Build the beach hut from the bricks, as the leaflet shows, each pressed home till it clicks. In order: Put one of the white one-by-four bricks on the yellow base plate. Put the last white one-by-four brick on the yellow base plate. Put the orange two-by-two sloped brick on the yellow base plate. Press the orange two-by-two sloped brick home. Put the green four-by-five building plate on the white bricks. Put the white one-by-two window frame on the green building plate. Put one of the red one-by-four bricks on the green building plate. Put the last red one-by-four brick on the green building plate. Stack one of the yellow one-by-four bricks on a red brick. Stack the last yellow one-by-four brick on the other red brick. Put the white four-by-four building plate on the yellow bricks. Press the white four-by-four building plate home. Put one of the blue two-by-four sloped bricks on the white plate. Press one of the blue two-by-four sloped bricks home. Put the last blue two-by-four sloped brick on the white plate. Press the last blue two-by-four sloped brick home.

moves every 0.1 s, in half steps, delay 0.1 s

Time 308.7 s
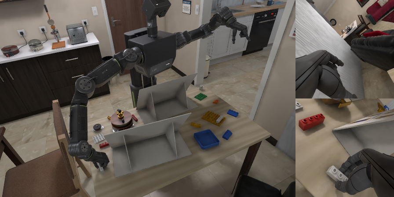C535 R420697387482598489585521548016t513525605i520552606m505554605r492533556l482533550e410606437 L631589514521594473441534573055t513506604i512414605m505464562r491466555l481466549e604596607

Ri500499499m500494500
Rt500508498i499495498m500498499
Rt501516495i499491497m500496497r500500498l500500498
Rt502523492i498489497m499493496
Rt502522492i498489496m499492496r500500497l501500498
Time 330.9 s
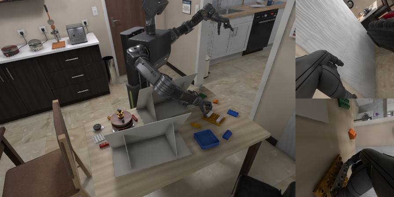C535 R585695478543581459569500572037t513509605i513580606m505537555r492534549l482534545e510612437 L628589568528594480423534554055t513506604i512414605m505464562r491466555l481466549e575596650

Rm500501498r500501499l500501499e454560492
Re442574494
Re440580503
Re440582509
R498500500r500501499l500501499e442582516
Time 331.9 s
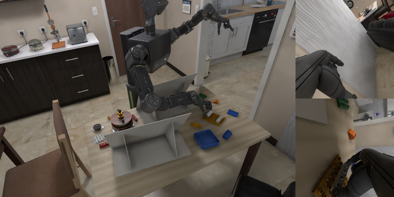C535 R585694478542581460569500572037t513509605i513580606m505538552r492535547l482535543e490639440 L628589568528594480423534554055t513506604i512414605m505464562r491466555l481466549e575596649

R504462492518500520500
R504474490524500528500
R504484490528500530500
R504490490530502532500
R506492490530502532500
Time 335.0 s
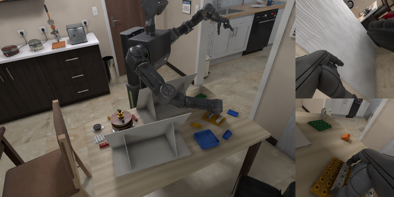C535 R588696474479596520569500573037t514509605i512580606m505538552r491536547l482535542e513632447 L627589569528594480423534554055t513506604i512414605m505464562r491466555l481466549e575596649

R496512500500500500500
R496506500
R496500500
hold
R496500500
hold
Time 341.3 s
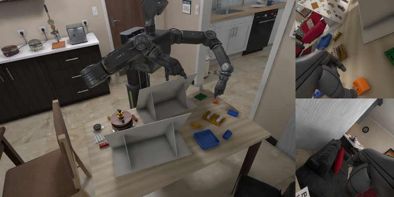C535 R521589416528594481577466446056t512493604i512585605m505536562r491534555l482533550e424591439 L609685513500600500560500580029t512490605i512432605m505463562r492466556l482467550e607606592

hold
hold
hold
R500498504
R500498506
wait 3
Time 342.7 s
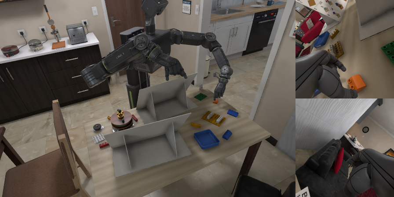C535 R522589416528594481577466446056t512493604i512585605m505536562r491534555l482533550e425591439 L609692513500600500560500580029t512490605i512432605m505463562r492466556l482467550e606610591

L498524502
hold
hold
Lt500497500i500503500
Lt500495500i500505500
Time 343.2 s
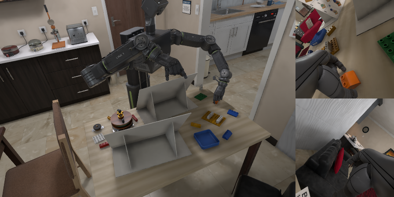C535 R522589416528594481577466446056t512493604i512585605m505536562r491534555l482533550e425591439 L609697514500600500560500580029t512489605i512432605m505463562r492466556l482467550e605614590

hold
Lt500495500i500505500
Lt500496500i500505500
Lt500496500i500506500
Lt500496500i500506500
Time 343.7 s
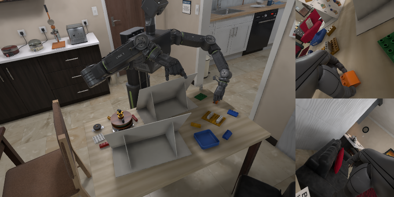C535 R522589416528594481577466446056t512493604i512585605m505536562r491534555l482533550e425591439 L609697514500600500560500580019t513483605i512439605m505463562r492466556l482467550e605614590

Lt500498500i500504500
Lt501491498i501509498m500500499r500500499l500500499
Lt502482495i503517494m500500497r500500497l501500498
Lt502475492i504523491
Lm500500497l501500498
Lt502476492i503523492m500500497r500500498l501500498
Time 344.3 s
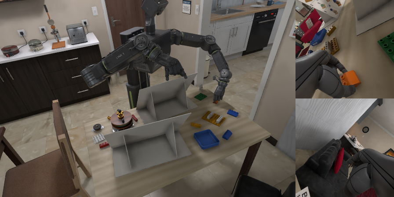C535 R522589416528594481577466446056t512493604i512585605m505536562r491534555l482533550e425591439 L609697514500600500560500580015t513481604i513442605m505463560r492466554l482467549e605614590

Lr500500498
Lm500500497r500500498l500500498
hold
L500496502m500500498r500500498l500500498
L498478502t504477493m500500498r500500498
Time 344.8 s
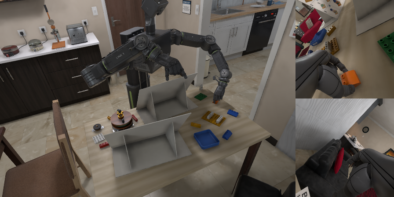C535 R522589416528594481577466446056t512493604i512585605m505536562r491534555l482533550e425591439 L609697514500600500560500580014t512480604i515442605m505463556r492466551l482467546e605614590

L494460496e506472502
L474454470m500499498r500499498l500499499e508466482
L453462440500502500500e506474456
L433474413500504500500e501484432
Re504506496 L425484403498504500500e497490416
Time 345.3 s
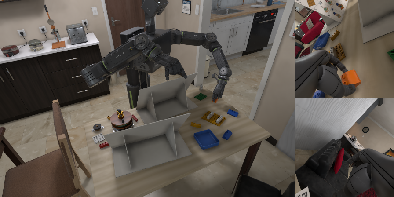C535 R522589417528594481577466446056t512493604i512585605m505536562r491534555l482533550e424591439 L604690507500600500561500579015t513480604i515442605m505462553r492466548l482466544e606609588

L419488397498504500500r500499499l500499499
L419490399498504500500
L423492403498504498500
L431498415498504498500e477502412
L451514440
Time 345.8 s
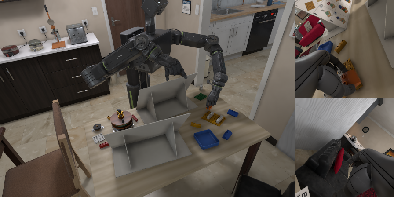C535 R522589416528594481577466446056t512493604i512585605m505536562r491534555l482533550e425592439 L587688486500600500563500577015t513480604i515442605m505462553r492465547l482465543e604608568

L474526470
L492526492
L500514502498500500500
hold
hold
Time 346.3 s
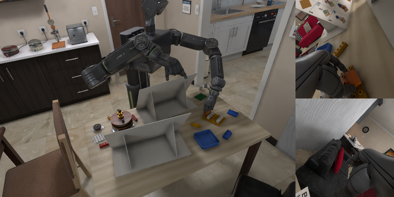C535 R522589416528594481577466446056t512493604i512585605m505536562r491534555l482533550e425592439 L583692480501600499564500577015t513480604i515442605m505462553r492465547l482465543e601611560

L498498502t504477492r499499499
hold
L504504498496502496500
L508508496494502494500
L506510496494502494500
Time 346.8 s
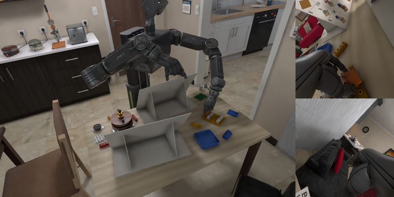C535 R522589416528594481577466446056t512493604i512585605m505536562r491534555l482533550e425592439 L583693479502600498565500576015t515480604i515442605m505462553r491464547l482465543e601611560

L502508498
L500508500
L500510502
L500512504
L500514504
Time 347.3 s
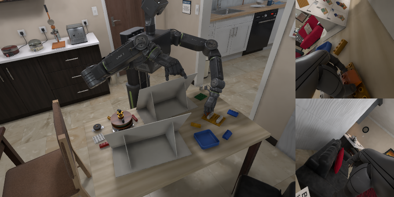C535 R522589416528594481577466446056t512493604i512585605m505536562r491534555l482533550e425592439 L584695478504600496565501576015t515480604i515442605m505462553r491464547l482465543e601613560

L500518504
L500520502
hold
Lt500477493
L500510504
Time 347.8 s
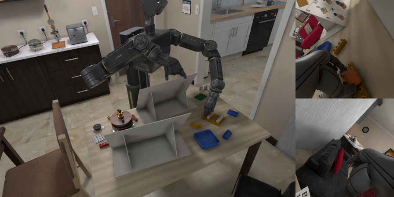C535 R521589417528594481577466446056t512493604i512585605m505536562r491534555l482533550e425592438 L584696478504600496565501576015t515480604i515442605m505462553r491464547l482465543e600614559

L500502504
hold
L500502504
hold
hold
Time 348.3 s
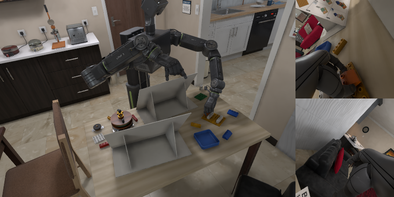C535 R522589416528594481577466446056t512493604i512585605m505536562r491534555l482533550e425592438 L584695478504600496565501576015t514480604i515442605m505462553r491464547l482465543e600614560

hold
L498498504
L498492502
L498490502
L498492502
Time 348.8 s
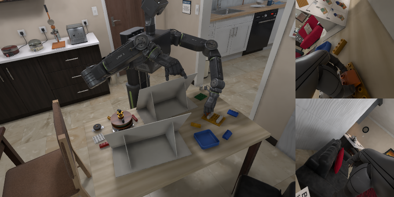C535 R522589416528594481577466446056t512493604i512585605m505536562r491534555l482533550e425592438 L583695478504600496565501576015t513480604i515442605m505462553r491464547l482465543e600614560

hold
Lt504476493
hold
hold
L500500502500500504500
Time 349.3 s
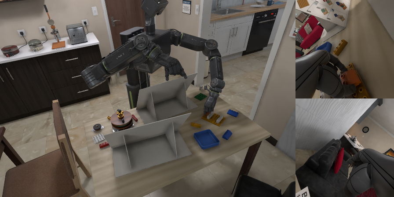C535 R522589416528594481577466446056t512493604i512585605m505536562r491534555l482533550e425592439 L583694478504600496565501576015t514480604i515442605m505462553r491464547l482465543e601613560

L502500502498500506500
L502502502498500506500
L500504502
L498506502
L500508502
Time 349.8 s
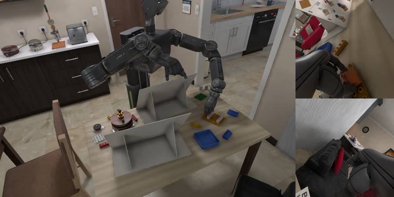C535 R522589416528594481577466446056t512493604i512585605m505536562r491534555l482533550e425592439 L583695478500600495565503576015t515480604i515442605m505462553r491464547l482465543e600615561

L500512502e496504492
L500516502e496508492
L500520502
L500522502
L500522502t500477492
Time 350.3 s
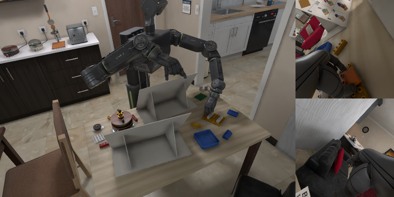C535 R521589417528594481577466446056t512493604i512585605m505536562r491534555l482533550e425592438 L583696478501600495565503576015t515480604i515442605m505462553r491464547l482465543e600615560

L500518502
L500508504
L500502504
L500500504
hold
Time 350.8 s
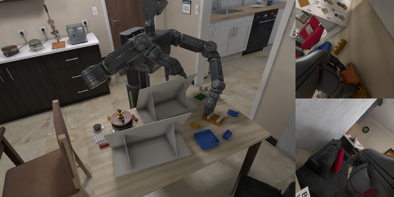C535 R522589416528594481577466446056t512493604i512585605m505536562r491534555l482533550e425592438 L583697478501600495565503576015t514480604i515442605m505462553r491464547l482465543e600616560

hold
hold
L498496502
L498492502
L498492502
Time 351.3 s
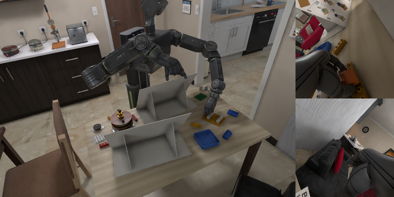C535 R522589416528594481577466446056t512493604i512585605m505536562r491534555l482533550e425592438 L583696478500600495565503576015t513480604i515442605m505462553r491464547l482465543e600616560

Lt504477493i502524491
hold
hold
L498498502
hold
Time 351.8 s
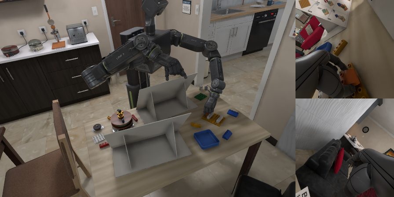C535 R522589416528594481577466446056t512493604i512585605m505536562r491534555l482533550e425592438 L583696478501600495565503576015t513480604i517442605m505462553r491464547l482465543e600615560

L500498502500494502500
L504500502498486504500
L504502502t505476492
L502504502498492504500
L500506502
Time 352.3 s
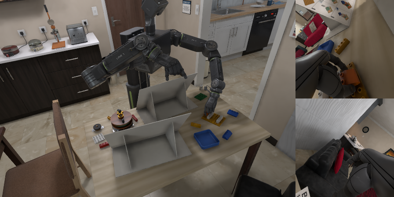C535 R522589416528594481577466446056t512493604i512585605m505536562r491534555l482533550e425592438 L584696478499600495560505580015t514480604i517442605m505462553r491464547l482465543e601615561

L500508502
L500512502
L498516504
L498520504
L500522504
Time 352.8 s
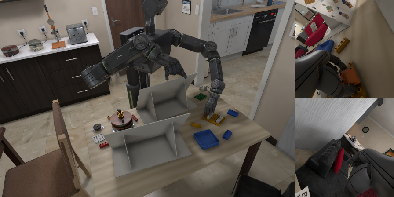C535 R521589417528594481577466446056t512493604i512585605m505536562r491534555l482533550e425592438 L584697478498600494560506580015t514480604i517443605m505462553r491464547l482465543e600617561

Lt501477493
hold
L500514504
L500508504
L500506504
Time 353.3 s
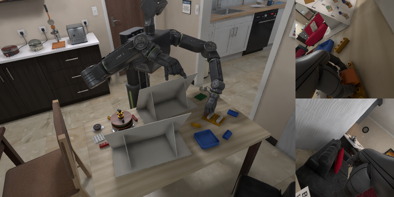C535 R521589416528594481577466446056t512493604i512585605m505536562r491534555l482533550e425592438 L584697478498600494559506580015t514480604i517443605m505462553r491464547l482465543e600617561

hold
hold
hold
L498500502
L498492502
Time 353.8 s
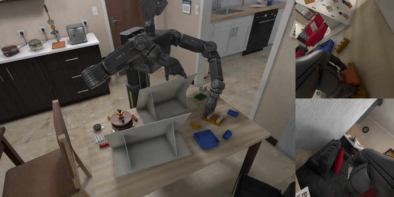C535 R521589416528594481577466446056t512493604i512585605m505536562r491534555l482533550e425592438 L584697478498600494560506580015t514480604i517443605m505462553r491464547l482465543e600617561

L498492502
hold
hold
Lt504476493
hold
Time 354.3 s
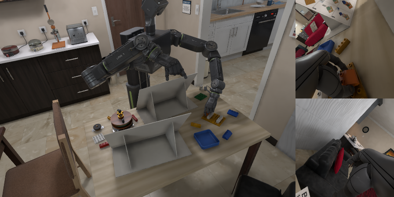C535 R522589416528594481577466446056t512493604i512585605m505536562r491534555l482533550e425592438 L583696478498600495560505580015t511480604i517443605m505462553r491464547l482465543e601616561

L500498502500498500500
L500498502500494502500t505476492e500492496
L502498504500488504500
L502500504
L500504504500492502500
L500506502
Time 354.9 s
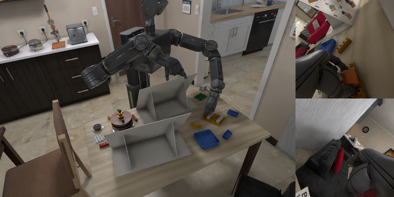C535 R522589416528594481577466446056t512493604i512585605m505536562r491534555l482533550e425592439 L584696478497600495555506583015t512480604i517443605m505462553r491464547l482465543e601615561

L500508502
L500512502t506476492
L500516502
L498520502
L498522504
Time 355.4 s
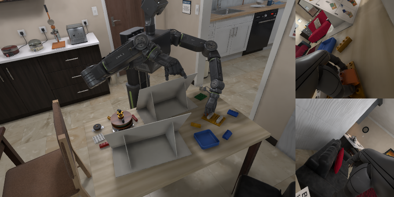C535 R521589416528594481577466446056t512493604i512585605m505536562r491534555l482533550e425592439 L584697478497600494554507584015t513480604i517443605m505462553r491464547l482465543e600616561

Lt502477493
hold
L500516504
L500510504
L500508504
hold
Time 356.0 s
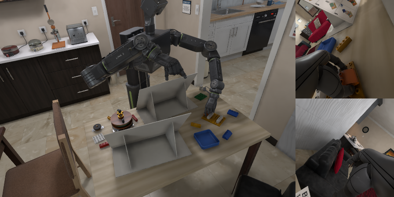C535 R521589416528594481577466446056t512493604i512585605m505536562r491534555l482533550e425592438 L584697478497600494554506584015t512480604i517443605m505462553r491464547l482465543e600616561

hold
hold
L498500502
L498492502
L498492502
hold
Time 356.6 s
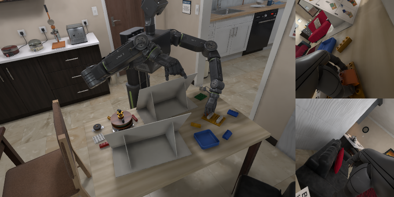C535 R522589416528594481577466446056t512493604i512585605m505536562r491534555l482533550e425592438 L583697478497600495554506584015t512481604i517443605m505462553r491464547l482465543e601615561

L498496504
hold
hold
L500498502500498500500t505476493
L500498502502496500500
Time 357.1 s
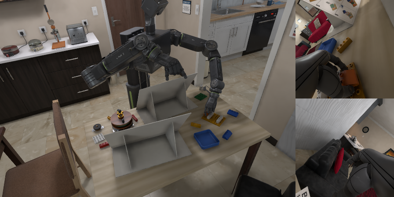C535 R522589416528594481577466446056t512493604i512585605m505536562r491534555l482533550e425592438 L583696478497600495554506584015t510481604i517443605m505462553r491464547l482465543e601615562

L500500502
L500504502
L500506502
L500508504
L500512504
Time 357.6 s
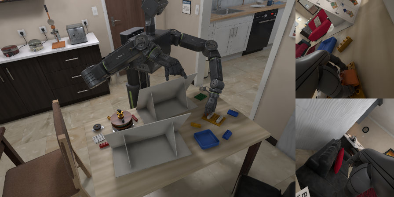C535 R522589416528594481577466446056t512493604i512585605m505536562r491534555l482533550e425592439 L584697478497600496553506585015t511481604i517443605m505462553r491464547l482465543e601615561

L500516504
L500520504t506476493
L500522502
L500522502500500500500t503476493
hold
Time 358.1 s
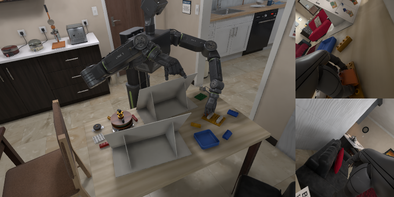C535 R521589417528594481577466446056t512493604i512585605m505536562r491534555l482533550e425592438 L583697478497600495553506585015t511480604i517443605m505462553r491464547l482465543e600616561

L500516504
L500510504
L502508504
hold
hold
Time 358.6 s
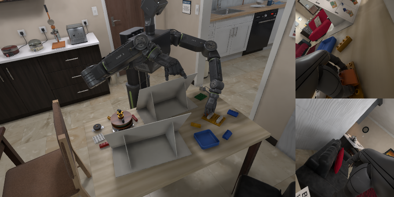C535 R521589416528594481577466446056t512493604i512585605m505536562r491534555l482533550e425592438 L583697478497600495553506585015t511481604i517443605m505462553r491464547l482465543e600615561

hold
L498500502
L498492502
L496492502
hold
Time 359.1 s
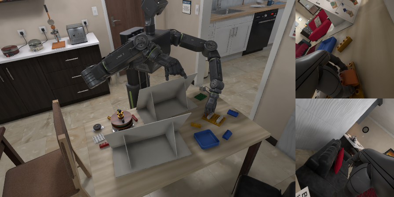C535 R522589416528594481577466446056t512493604i512585605m505536562r491534555l482533550e425592438 L583697478497600495553506585015t510481604i517443605m505462553r491464547l482465543e601615561

hold
hold
Lt506476493
hold
L502498504500496500500e502490496
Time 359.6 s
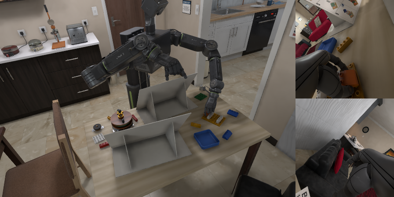C535 R522589416528594481577466446056t512493604i512585605m505536562r491534555l482533550e425592438 L583696478497600495553506585015t509480604i517443605m505462553r491464547l482465543e601614561

L504498504500492500500
L504500504500492500500
L502502504
L500506504
L500508502
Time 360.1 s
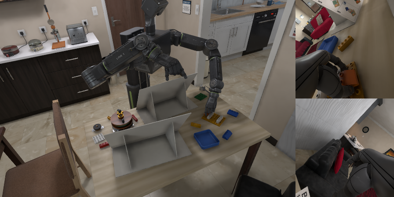C535 R522589416528594481577466446056t512493604i512585605m505536562r491534555l482533550e425592438 L584696478497600495549506587015t510481604i517443605m505462553r491464547l482465543e601613561

L500512502t507476492
L500518502
L500522502
L500526502t504476493
L498526502500500502500
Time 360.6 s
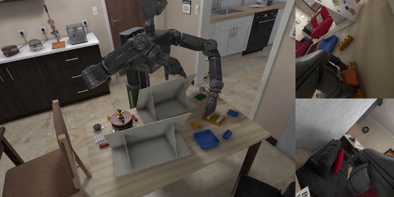C535 R521589417528594481577466446056t512493604i512585605m505536562r491534555l482533550e425592438 L584697478498600495549505587015t510480604i517443605m505462553r491464547l482465543e601613560

hold
L500518502
L500512502
hold
hold
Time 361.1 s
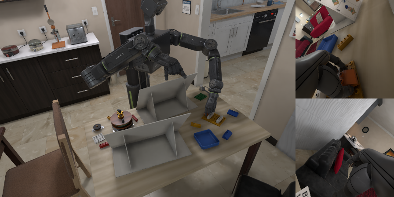C535 R521589417528594481577466446056t512493604i512585605m505536562r491534555l482533550e425592438 L584697478498600496549504587015t510480603i517443605m505462553r491464547l482465543e601613560

hold
hold
L498506502
L498500502500500500500
L498496502
